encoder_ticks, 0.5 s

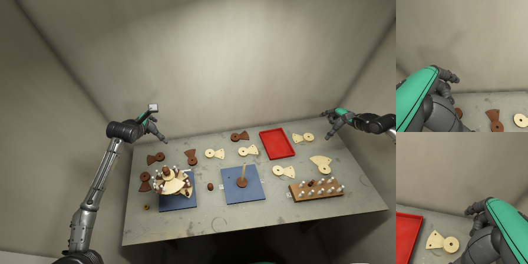R joints 82 68 -69 82 81 -49 34, 638 -387 1028, 19 34 -92, 96 -25 11, 72, tips 15 -12 123, 15 105 124, 6 43 75, -10 40 66, -21 39 60. L joints 131 56 -110 80 96 -60 53, 636 298 1181, 14 -40 -91, -94 -34 0, 72, tips 15 12 123, 15 -105 124, 6 -43 74, -10 -40 66, -22 -39 60. Torso joints 259. Base. Camera 158 139 1741, 62 2 -79, -11 -99 -12
2983,2826,1259,2983,2965,1489,2440,72,15,-12,123,15,105,124,6,43,75,-10,40,66,-21,39,60,3534,2689,797,2963,3142,1369,2649,72,15,12,123,15,-105,124,6,-43,74,-10,-40,66,-22,-39,60,259,0,0,2048

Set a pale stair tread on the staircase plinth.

2964,2823,1263,2964,3024,1454,2426,72,15,-12,123,15,106,124,6,43,74,-10,40,66,-21,39,60,3534,2690,797,2964,3141,1369,2649,72,15,12,123,15,-106,124,6,-44,74,-10,-40,66,-21,-39,60,259,0,0,2048
